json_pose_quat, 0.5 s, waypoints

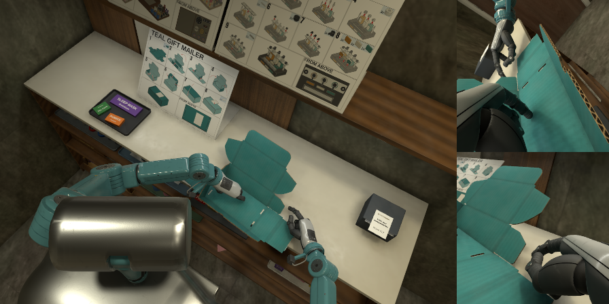R 508 -197 800, 12 56 -82, 92 24 30, 0, tips 33 78 94, 29 110 121, 5 40 64. L 493 36 817, 25 5 -97, -21 98 0, 45, tips 13 -8 124, 15 -94 125, 6 -43 75. Base. Camera 17 -193 1945, 47 25 -85, 53 -84 5
{"right": {"position": [0.508, -0.197, 0.800], "rotation": [0.118, -0.550, -0.778, -0.279], "gripper": 0.000, "thumb": [0.033, 0.078, 0.094], "index": [0.029, 0.110, 0.121], "middle": [0.005, 0.040, 0.064]}, "left": {"position": [0.493, 0.036, 0.817], "rotation": [0.126, -0.105, 0.986, 0.013], "gripper": 0.045, "thumb": [0.013, -0.008, 0.124], "index": [0.015, -0.094, 0.125], "middle": [0.006, -0.043, 0.075]}, "base": [0.000, 0.000, 0.000]}

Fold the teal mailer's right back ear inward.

{"right": {"position": [0.510, -0.160, 0.787], "rotation": [0.114, -0.558, -0.773, -0.280], "index": [0.028, 0.110, 0.121]}, "left": {"position": [0.493, 0.041, 0.807], "rotation": [0.123, -0.105, 0.987, 0.013], "gripper": 0.057, "thumb": [0.017, 0.003, 0.124], "index": [0.016, -0.091, 0.126]}}
